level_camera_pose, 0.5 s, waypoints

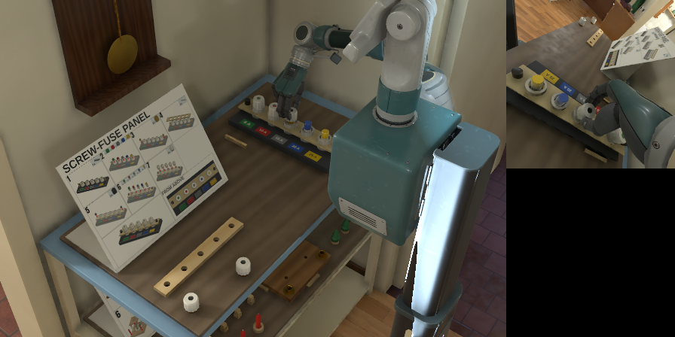R 109 1203 1576, 0 100 0, -59 0 -81, 27, tips 14 26 124, 24 68 125, 6 67 125, -10 42 56, -22 42 50. Base. Camera 1309, 0 67 74, 100 0 0
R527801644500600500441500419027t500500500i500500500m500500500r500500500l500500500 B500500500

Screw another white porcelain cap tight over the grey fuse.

R528801644500600500400500504012t503517495i499490497m500492497
